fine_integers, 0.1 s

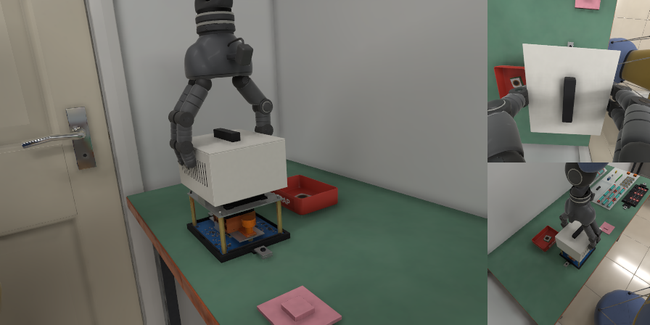R 544 81 160, 0 0 -100, -99 -12 0, 123, tips 0 -74 177, 15 72 178, -15 72 178. Camera 363 -451 277, 35 90 -25, 92 -38 -8
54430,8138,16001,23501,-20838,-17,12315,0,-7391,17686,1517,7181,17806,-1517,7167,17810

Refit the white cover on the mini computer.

54441,8218,15901,23496,-20833,-16,10814,0,-2900,17503,1517,3456,17811,-1517,3440,17815
